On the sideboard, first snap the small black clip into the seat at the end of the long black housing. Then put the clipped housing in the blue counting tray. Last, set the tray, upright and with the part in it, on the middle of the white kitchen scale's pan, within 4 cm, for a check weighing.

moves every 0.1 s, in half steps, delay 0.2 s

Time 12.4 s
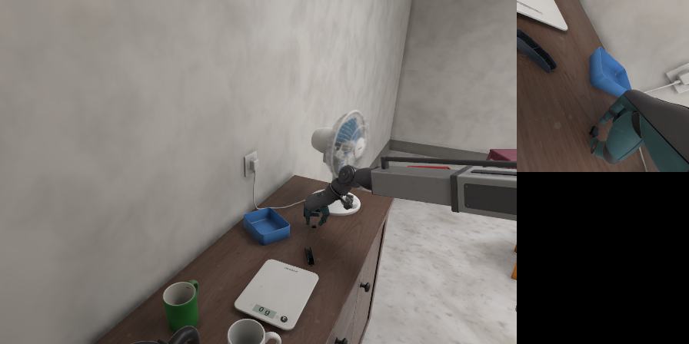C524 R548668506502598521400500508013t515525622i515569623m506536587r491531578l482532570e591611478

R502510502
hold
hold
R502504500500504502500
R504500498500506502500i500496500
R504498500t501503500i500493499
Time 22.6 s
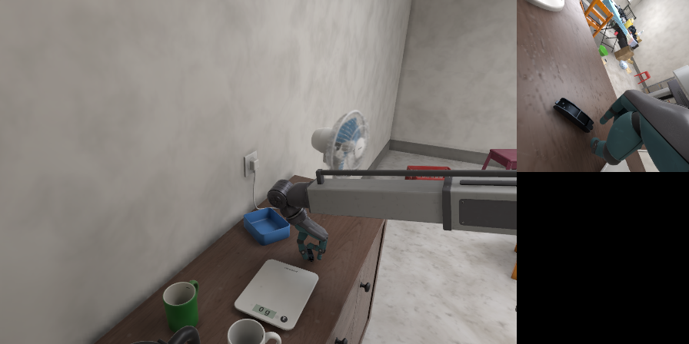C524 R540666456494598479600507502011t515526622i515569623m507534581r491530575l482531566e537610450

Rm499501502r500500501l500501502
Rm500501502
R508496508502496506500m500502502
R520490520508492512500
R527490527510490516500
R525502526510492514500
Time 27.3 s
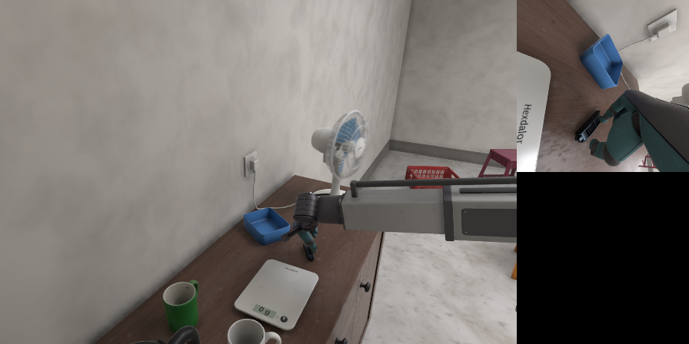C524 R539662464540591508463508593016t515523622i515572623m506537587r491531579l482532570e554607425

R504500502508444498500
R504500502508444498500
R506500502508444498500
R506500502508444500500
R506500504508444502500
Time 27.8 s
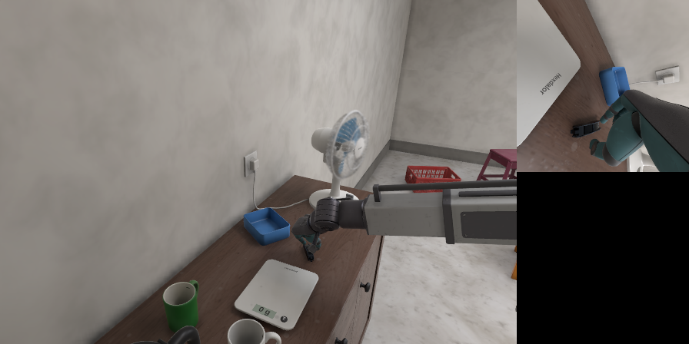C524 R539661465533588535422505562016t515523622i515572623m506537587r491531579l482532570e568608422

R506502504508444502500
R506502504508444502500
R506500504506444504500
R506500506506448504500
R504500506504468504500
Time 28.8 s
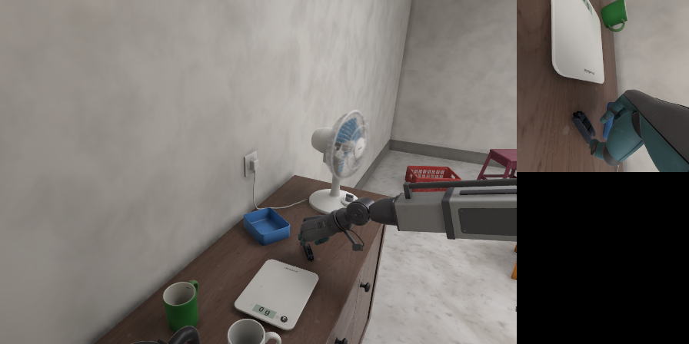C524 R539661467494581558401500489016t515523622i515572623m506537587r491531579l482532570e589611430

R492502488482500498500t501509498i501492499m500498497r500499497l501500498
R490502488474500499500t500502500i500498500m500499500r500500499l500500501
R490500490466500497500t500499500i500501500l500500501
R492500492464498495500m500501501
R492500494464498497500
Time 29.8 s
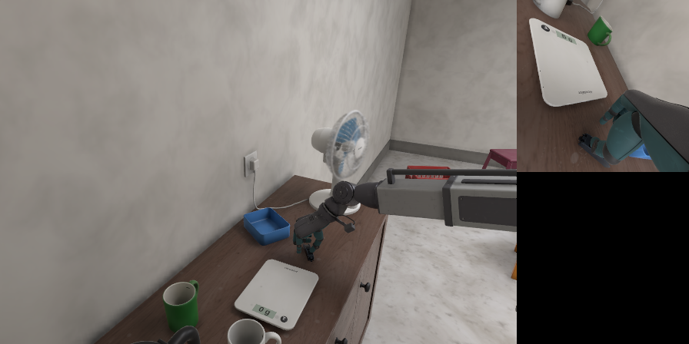C524 R534663460499599514401500488011t515526622i515569623m506536586r491531578l482532570e582607444

R500514502
R502516502
R502522502
R500530502t499497502
R500534504t499494503
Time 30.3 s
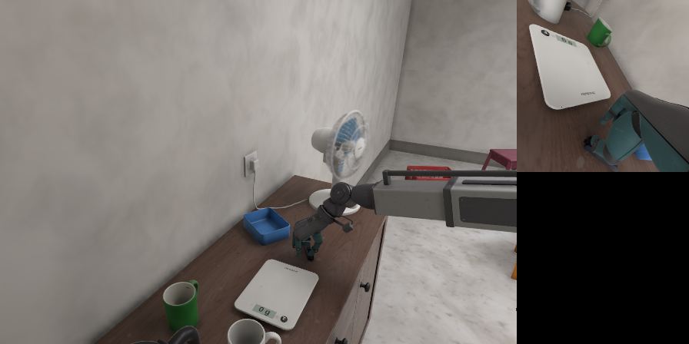C524 R534666459499600509401500488008t516530620i515569623m506536586r491531578l482532570e581609447

R500536504
Rt500492504
Rt500491505
Rt500490506
R498528504t500489506
R500506504t500488506
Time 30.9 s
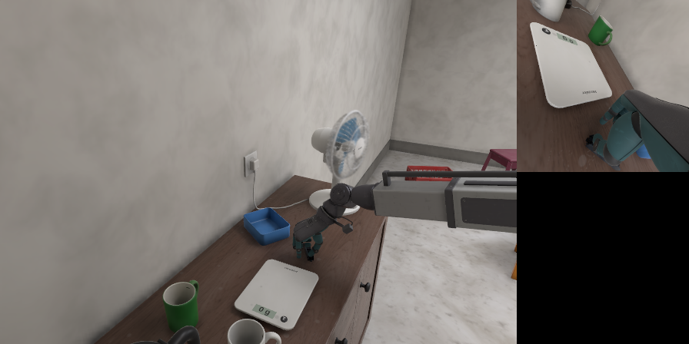C524 R535666459500600509401501489006t515531618i515569623m506536586r491531578l482532570e580610447

R506484504t500486506
R524480508t500485505
R538484507t500495501
R530492505t500505498
Rt500508497
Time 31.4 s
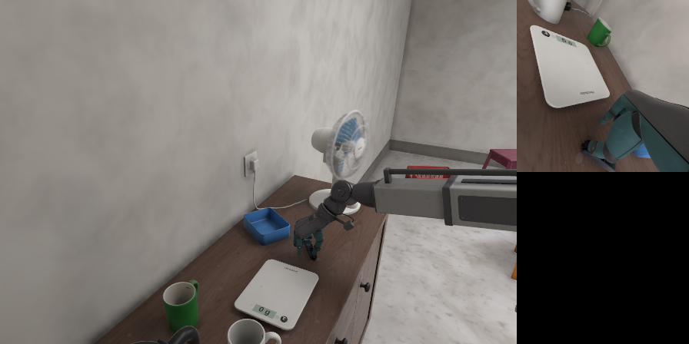C524 R536664460500600509401501488019t515519625i515569623m506536586r491531578l482532570e583607447

hold
Rt500503498
R502500502502500500500i500501500
R502500506514500502500t500499500i500502500
R504498512526498503500t500498500
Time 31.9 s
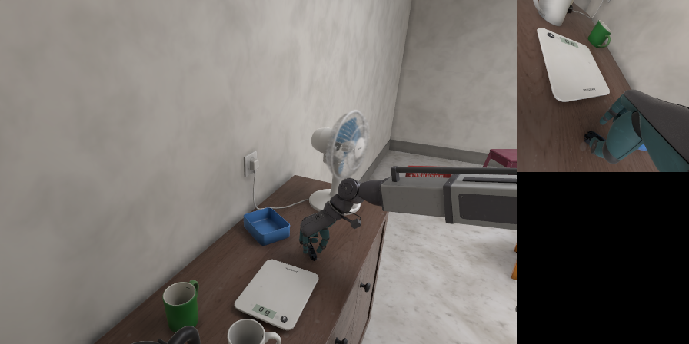C524 R540663460499600509401500488012t515525622i515569623m506536586r491531578l482532570e586607447

R504498516532498505500
R506500516534498505500
R506502516534498505500
R504506514534498505500
R504510512534498505500
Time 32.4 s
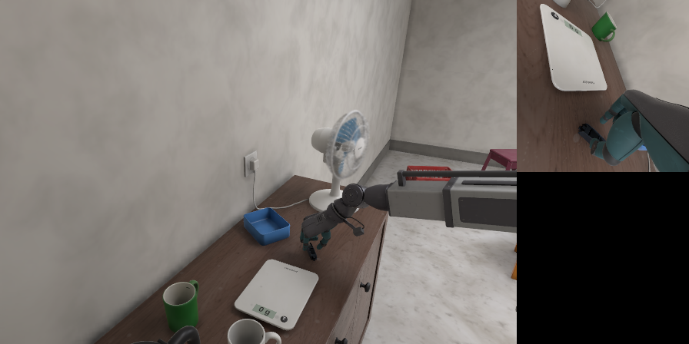C524 R540663464496595531401500487015t515524622i515570623m506537587r491531578l482532570e589608440

R504516508532498503500
R502524504522500504500
R500528502510500502500
R502520502
hold
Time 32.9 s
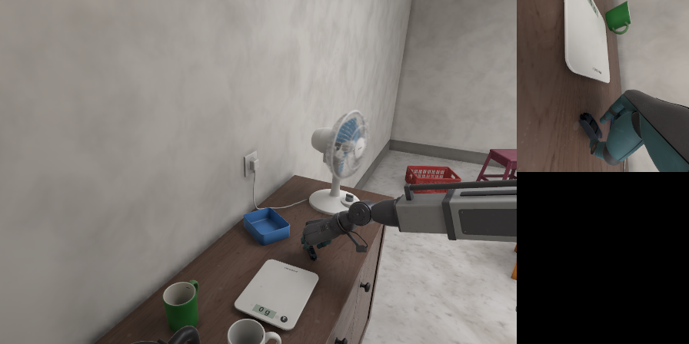C524 R541666467492582556401500486015t515524622i515570623m506537587r491531578l482532570e591614432

hold
Rt500502500i500495500
Rt500506500i501492499
hold
Rt500505500
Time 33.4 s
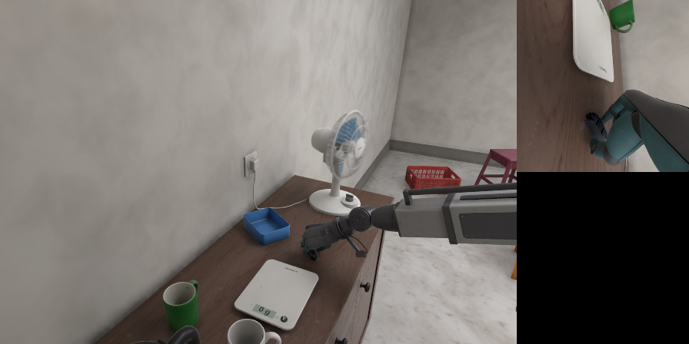C524 R541668467492582557401500486013t515525622i515568623m506537587r491531578l482532570e591617432

Rt500504500i499500500
Rt500504500
Rt500505500i500501500
Rt500505500i501497500
Rt499500500i500501500
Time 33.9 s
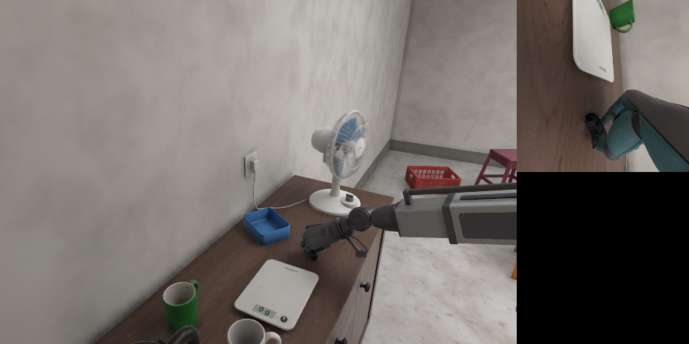C524 R541668467492582557401500486004t515532622i515564622m506537587r491531578l482532570e591617432

Rt500505498i500495499m500499499r500500499l501500499
Rt501512495i501488497m500498496r500499496l501499497
Rt503517493i503482496l502499496
Rt502516493m500498496r500499496l502499496
Rm500498496r500499496l502500496
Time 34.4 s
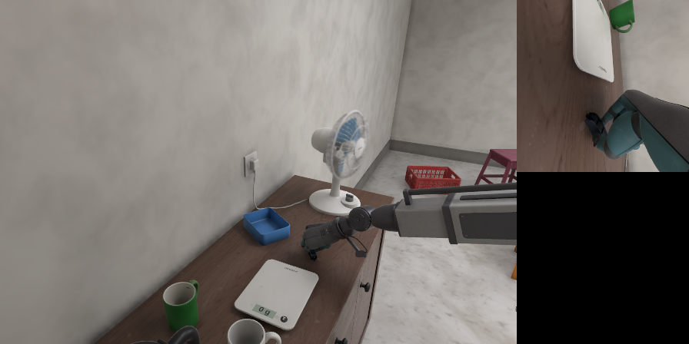C524 R541668467492582557401500486000t515535622i516563622m506535584r492531576l482531568e591617432

Rt502517493m500498496r500499496l501499496
Rm501499496r500499496l501499496
Rm501499496r500499496l501499496
R502496502m500499496r500499496
R502472502500496500500m500499496r500499496l501500498
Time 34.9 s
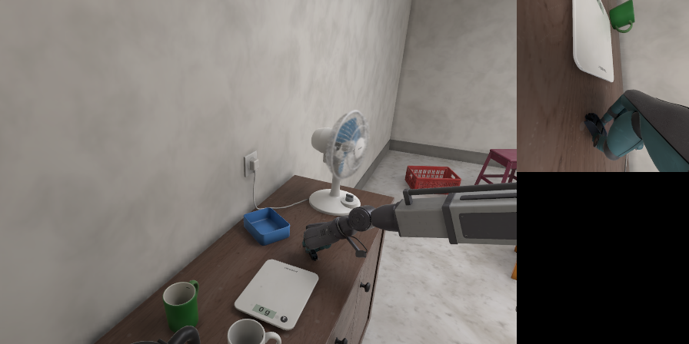C524 R541668467492582557401500486000t515534621i517561622m507533578r492529571l483530562e591616432

R498444506500490500500t503518493m500499496r500499496l500501498
R486428516500482500500
R471428531498474500500m500500497r500500496l500501499
R451448547498470502500
R435472559500470502500
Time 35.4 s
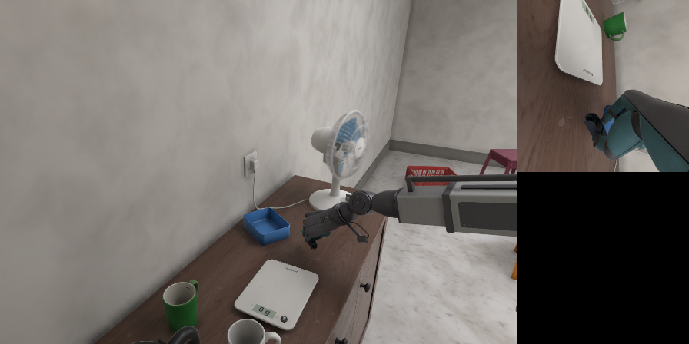C524 R539656469486582556403501476000t515534622i517561622m507531573r492528567l483530558e592608434

R429490565500470502500m500501498r500500497
R429498565500470500500
R429502565500470500500
R429502565500470502500
R435502559500472502500
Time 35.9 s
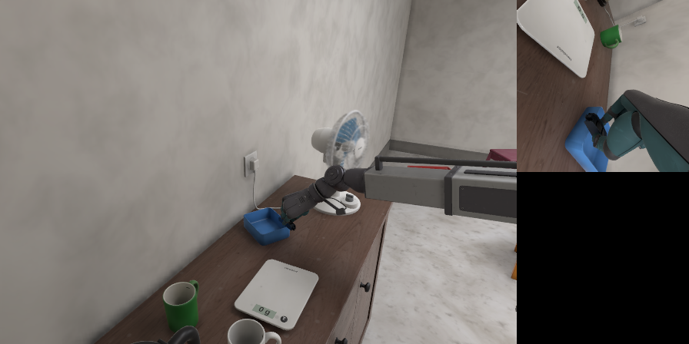C524 R522651483473582550412500452000t516534622i517561622m507532570r492528565l483531557e578603457

R443504551500476502500
R457506541500482502500
R469506531500486500500
R484502518500492500500
hold
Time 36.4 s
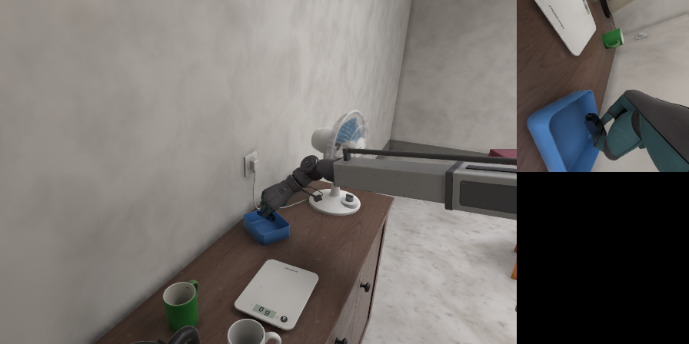C524 R504652498460582542427500432000t516534622i517561622m507533570r492528564l483531557e561605480

hold
R502500500
hold
hold
R496522500t504518493i501486496r499501498
R492546502
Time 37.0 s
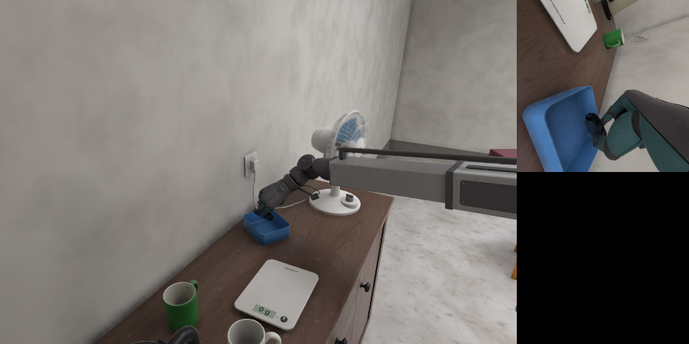C524 R503652499460582541429500430000t516534622i517561622m507533570r492528564l483531557e559605483

R494556502
R498554502
R502544500
R502528500t501514495i501490497r500500499l501500500
R502514500t500505498i500496499l501500500
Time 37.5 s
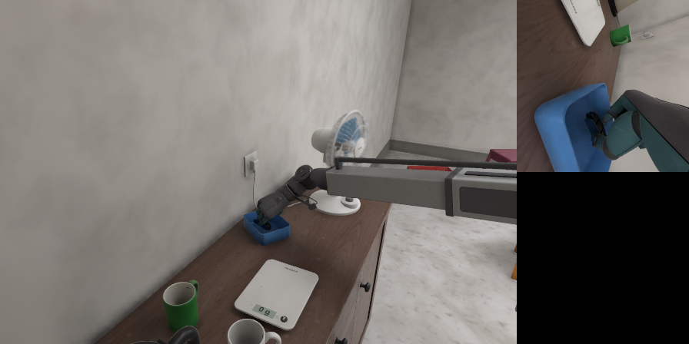C524 R502663499460582541429500430000t517534622i516561622m507533570r492529564l483531557e557615484

Rt500499500i500499500r499500500l500500501
Ri500499500r499500500l500500501
Rt501498500i500499500r499500500
R502500502i500501500r500500499
Rt501497500i500502500l501500500
Rt499493500i499507501m500500504r500500503l501500504
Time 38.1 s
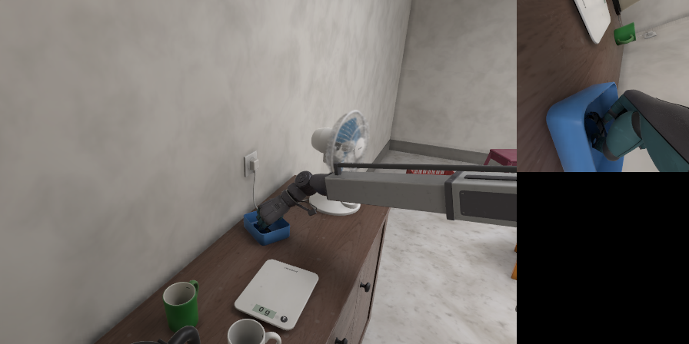C524 R501667499460582541429500430001t517532622i516563622m507533570r492529565l482531557e557619483

Rm500501505r500501506l500500506
Rt498496500m500502511l500501509
Ri500502500m500501506l500501505
Rm500501504r500501503l501500505
Rm499501506r500501503l500500505
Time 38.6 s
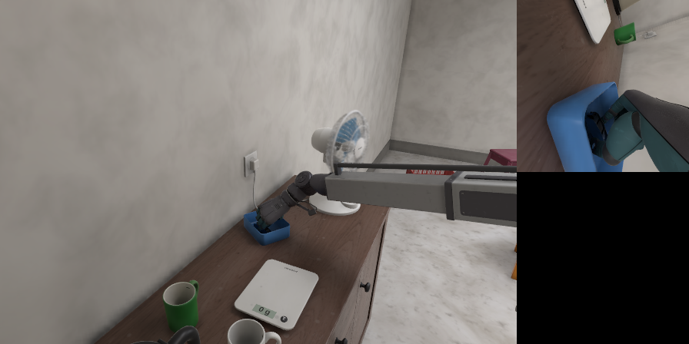C524 R502667499460582541429500430012t516525622i515570623m507534578r492529571l482531563e558619484

Rr500501503
Rr499501503
Rm500501503r499501503l500501502
Rm500501502
R502496502m500501502l501501502
R502472502m500501501
R502446502
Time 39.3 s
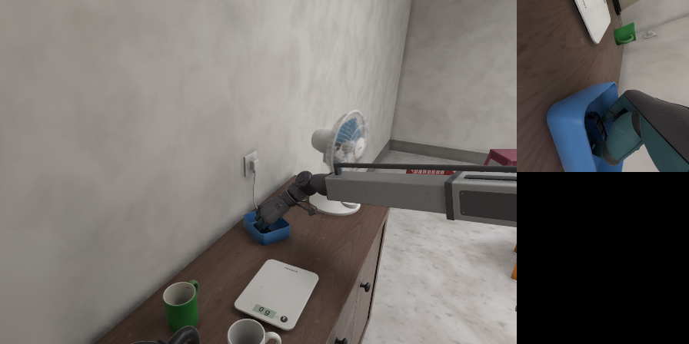C524 R502667499460582541429500430013t515525622i515570623m506535586r491531577l482531569e558619484

R502436500l500501501
R500438502
R500462502
hold
hold
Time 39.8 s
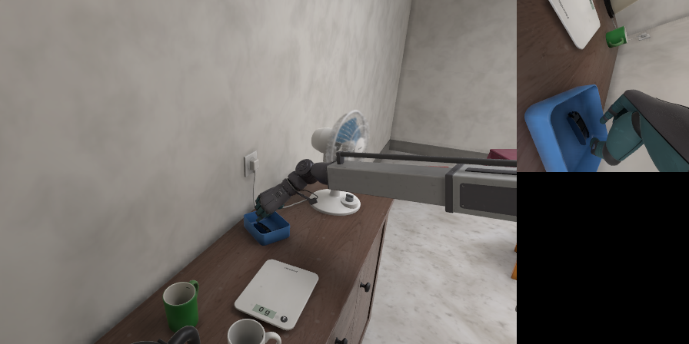C524 R502655499460582541429500430013t515525622i515570623m506536587r491532578l481532570e558608483

hold
hold
Rt499496501i500505500m500502504
Rt499486503i503516500m499513520
Rt499474502i505526498m498534533
Rt500471500i505528496m500554531
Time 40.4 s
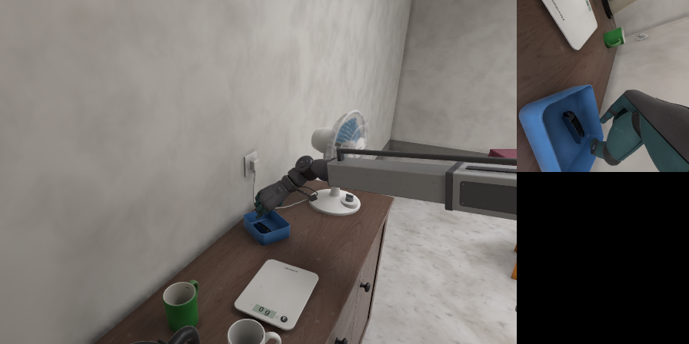C524 R502653499460582541429500430017t515523622i515573623m506537589r491532578l481532571e558606483

Rt501477498i506519496m501551517
Rm501538504
Ri503503499m501519499
hold
R498498498t500502500i501498501m500498500
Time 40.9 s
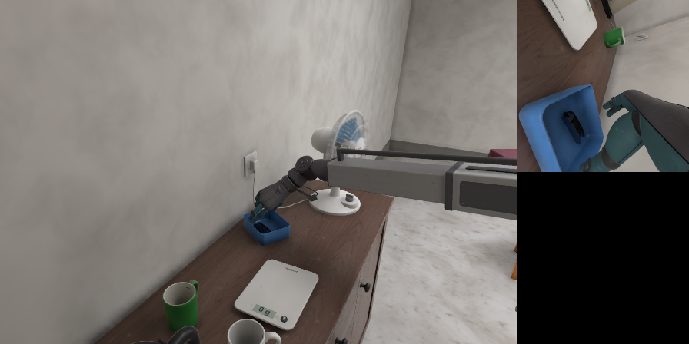C524 R502653499460582541429500430093t515491623i523603619m506600623r491532578l481532571e558606483

R486498488500506502500t500506499i500495501m500492500
R470498479502512502500t500509499i500492502m500489500
R461498473504516504500t500510500i500491503m500489500
R461496471504516504500t500511500m500489500
R470498477504512504500t500511500i500493502m500489500
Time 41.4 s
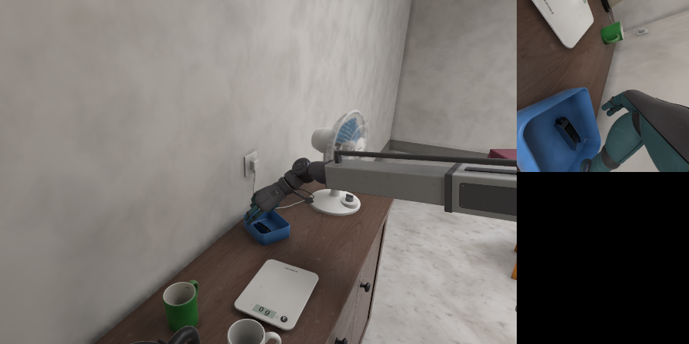C524 R497653496461581544425500434085t515497622i524597621m506595623r491532578l481532571e555606480

R476498482502510502500t499511500i500492501m500488500
R488498490t499509500i500490501m500488500
Rt500507500i500489500m500488500
Rt500506500i500489500m500495500
Rt500505500i500491500m500495500
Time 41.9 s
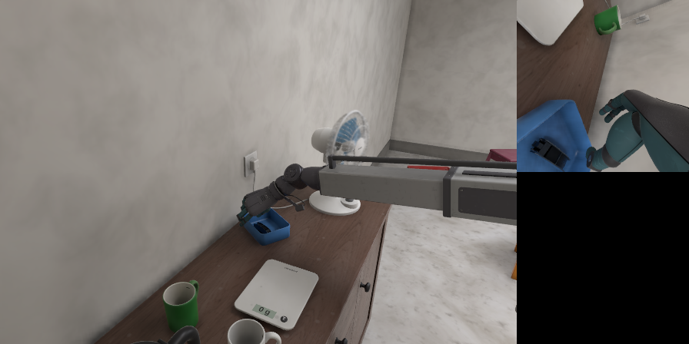C524 R490653492464579549419500442054t515512622i524584623m506577623r491532578l481532571e549607470

Rt500506500i500494500
Rt500507500i500495500
Rt500497500i500498500
Rt500503499i500494499m500496499r500499498l501500499
R500500502t500501500i500498500m500499500r500499500l501500500
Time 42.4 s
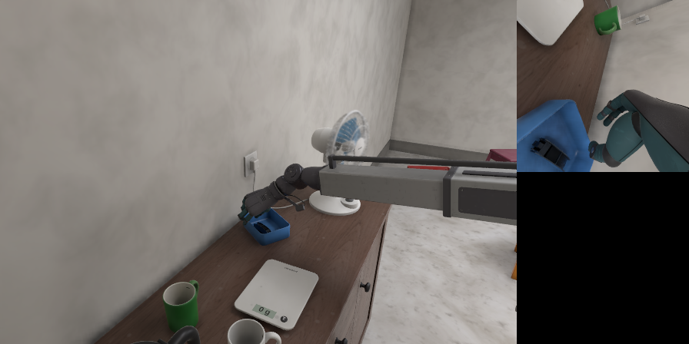C524 R490653492464579549419500441036t515521622i524573623m506571623r491532578l481532571e549607470

R502518502t500505500i500497500m500498500
R504542502502498500500t500505500
R504548502t500505500
R502542502t500506498i500496499m500497499r500500499
R502526500t499500500i500499500m501500500
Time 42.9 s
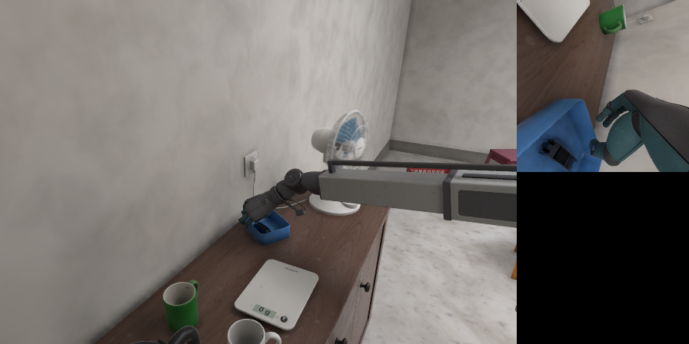C524 R491659492464579550419500441030t515524622i524569623m506568623r491531579l482532570e549611470

Rt500501500m500499500
Rt501508498i499497499m500497499r500500497l501500498
Rt500499500i500501500m500500501r500500499l500501501
Rt500501501i500497501m500498501
Rt499501502i501499501m500497501r500500501
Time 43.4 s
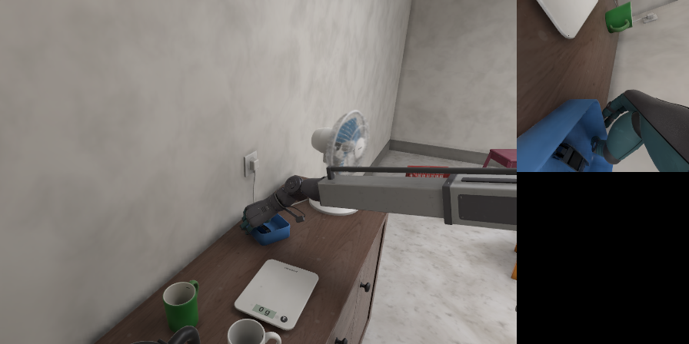C524 R491663492464579550419500441020t515530621i523566622m506566622r491531577l482532569e549616470

Rt500503501i500496500m500495500l501500501
Rt500505500i500494499m500494500
Rt500506500i500494499m500494500
Rm500494500
Rt500504500i500497500m500494500
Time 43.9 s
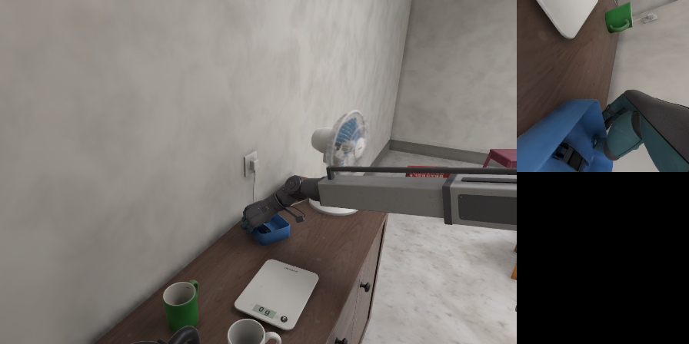C524 R491663492464579550420500441014t515532622i524561623m506560623r491531578l482532571e549616470

Rt500505500i500496499m500494500
Rt500505500i500495499m500495500
Rt500505500
Rt500502499m500498499
Rt501511495i499497499m499494497r500500498l501500499
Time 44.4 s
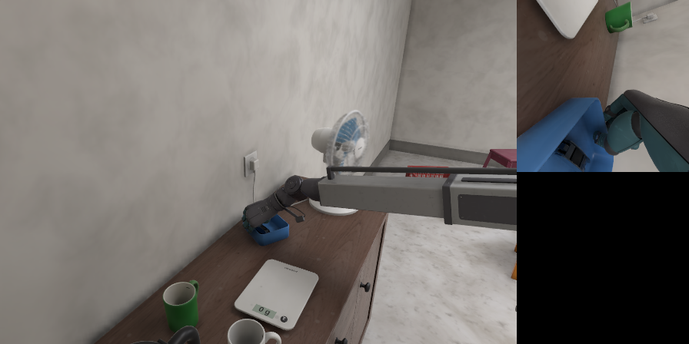C524 R491663492464579550420500441001t515538623i524555621m506553624r491531578l482532571e549616470

Rt503520490i498492497m499489494r500499496l501499497
Rt504527486i497488496m498485492l502499496
R502498502r500499496l502499496
R502472500500498500500t503525487r500499496l502500496
R502442496500494500500r500499496l501499496
R507430472500490498500t503526486r500499496l501499496
R515440444502484496500r500499496l501499496
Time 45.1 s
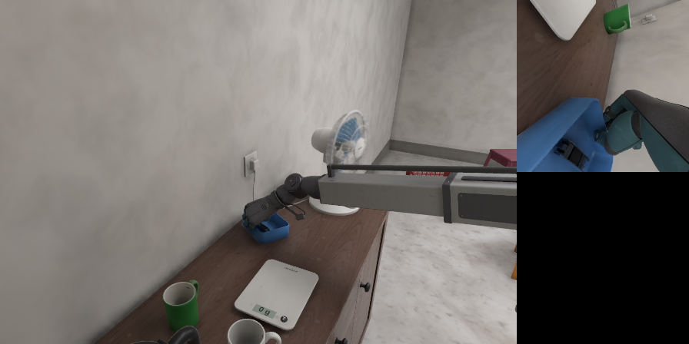C524 R491659491463579549420501440000t516540622i524553621m508551623r492530574l483531565e549614470

R518460422504482496500r500499496l501500497
R520484412502482496500r500499496l501500498
R522496406502482496500r500499496l500501498
R522498406504482496500
R522498406504482496500i498491496r500500496l500501499
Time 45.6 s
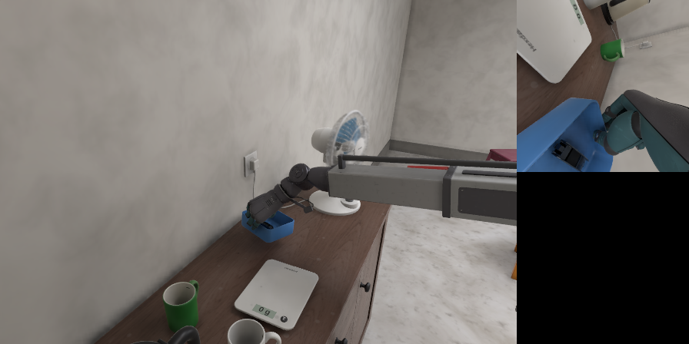C524 R495649473459579545430504429000t516539622i524553621m508551623r492528569l484530559e552602459

R522500408502480496500
R522500408502480496500
R522500406502482496500
R522500406504482496500t502527486r500500497l501500500
R522502408504482496500
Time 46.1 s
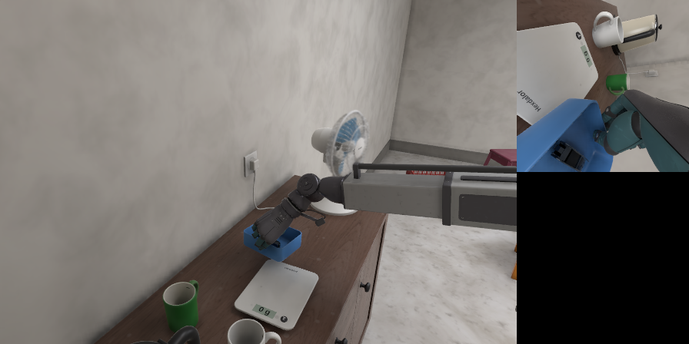C524 R500649446454579541444510418000t516539622i524553621m508551623r492528566l483531557e557600440

R520506412502482496500
R520508416502482496500
R517510430502486498500
R513510446502488498500
R507506470
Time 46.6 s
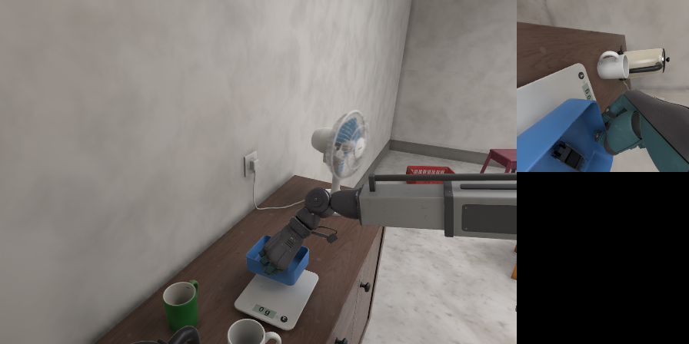C524 R505650421450579536458515410000t516539622i524553621m508551623r492528565l484531556e561600421

hold
R502500502
hold
hold
R506506498
R510514494502500500500
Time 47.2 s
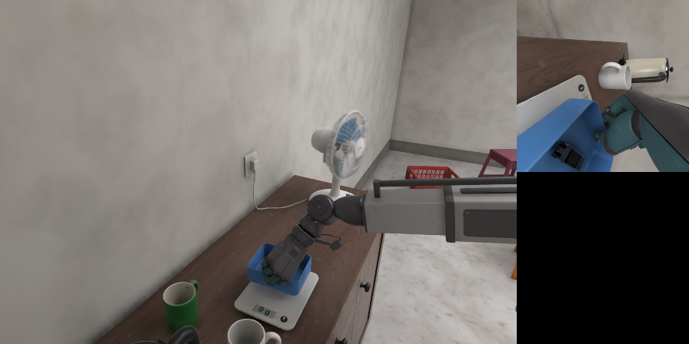C524 R506652415450579534462515409000t516539622i524553621m508551623r492528565l484531556e562601415

R510520494i497492497m496486492r500501498
R508522496
R506522500500500498500
R502520502t502523488i498493497m497488493
R502512502500500500500t500510496i500497499m499495497r500500499
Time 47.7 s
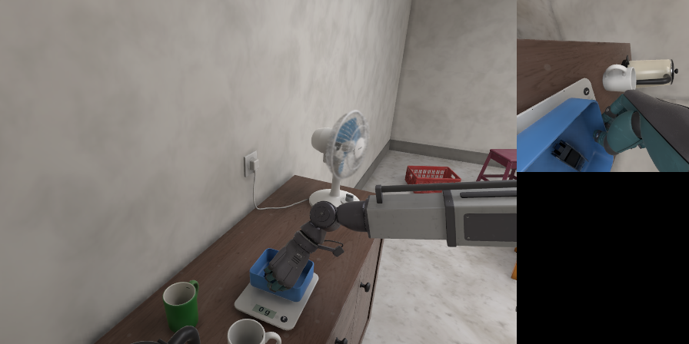C524 R508656414450579535462516409000t516540622i523553621m508551623r492529564l484531556e564604413

R502504502t500499500i501500500m501500500r500499500l500499500
Rm501501500r500499500l500499500
Ri500501500m500501500r499500500l500501500
Rt500500499m500501500r500501500l500501500
Rt500499500i500503501m500503500
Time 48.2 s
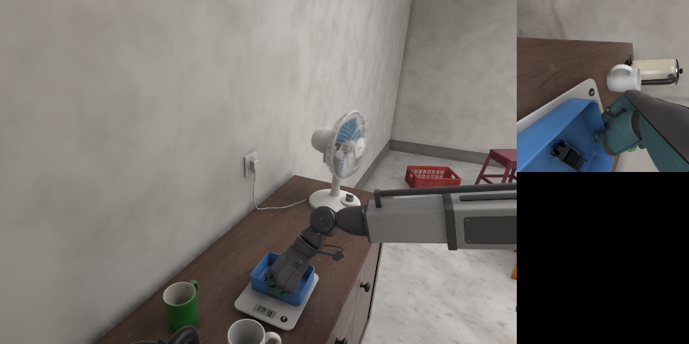C524 R508659414450579535462517409001t516537623i524554621m508552623r493528565l483530556e564607413

Rt500495499i500506501m500508499r500500502l500500502
Rt499492500i500509502m499512500r499501507l500500508
Rt499490500i500510501m499513500r499501506l500499508
Rt499491500i500510500m499511500l500500506
Rt500495500i500507500r500501503
